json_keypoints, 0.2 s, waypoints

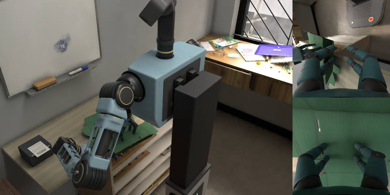R 324 -39 867, 7 0 -100, 12 99 1, 64, tips 18 -41 131, 19 39 131, -19 41 131, -19 -40 131. L 279 213 903, -8 -65 -76, 9 75 -65, 27, tips 19 21 131, 19 -22 131, -19 -21 131, -19 23 131. Base. Camera -519 763 1865, 55 -63 -55, -76 -65 0
{"right": {"points": [315.1, -38.7, 986.3, 318.5, -80.3, 866.2, 328.7, 3.0, 867.0], "thumb": [18.2, -40.8, 131.4], "index": [18.6, 39.3, 131.3], "middle": [-18.6, 40.8, 131.3], "ring": [-18.6, -40.0, 131.2]}, "left": {"points": [288.4, 291.0, 993.3, 281.3, 230.5, 887.3, 276.9, 195.5, 917.8], "thumb": [18.6, 21.2, 131.1], "index": [18.6, -21.5, 131.5], "middle": [-18.6, -21.1, 131.1], "ring": [-18.6, 23.0, 131.5]}, "base": [0.0, 0.0, 0.000]}

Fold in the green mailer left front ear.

{"right": {"points": [317.3, -39.4, 971.7, 320.2, -79.8, 851.8, 328.3, 0.3, 852.0], "thumb": [17.5, -38.5, 131.8], "index": [18.6, 37.8, 131.8], "middle": [-18.6, 45.3, 132.2], "ring": [-18.6, -34.0, 132.0]}, "left": {"points": [310.0, 271.4, 1005.9, 298.8, 205.0, 905.3, 294.8, 181.0, 926.8], "thumb": [18.6, 12.7, 128.5], "index": [18.6, -11.1, 127.4], "middle": [-18.6, -10.1, 127.0], "ring": [-18.6, 11.5, 127.4]}, "base": [0.0, 0.1, 0.000]}
